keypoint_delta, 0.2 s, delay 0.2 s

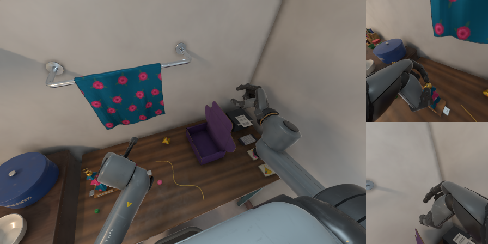R 214 360 457, -58 43 69, 54 -43 72, 19, tips 17 22 123, 26 71 125, 6 44 75, -13 41 67. L -227 542 267, 21 91 36, 95 -10 -28, 7, tips 17 -29 107, 25 -60 109, 6 -45 65, -13 -42 58. Base. Camera 1492, 0 75 66, 100 0 0

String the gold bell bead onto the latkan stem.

R500500500497502496502498503t500500500i500500500m500500500r500500500 L500507499493501502506500499t501496498i500504498m500500500r500500500 B500500500
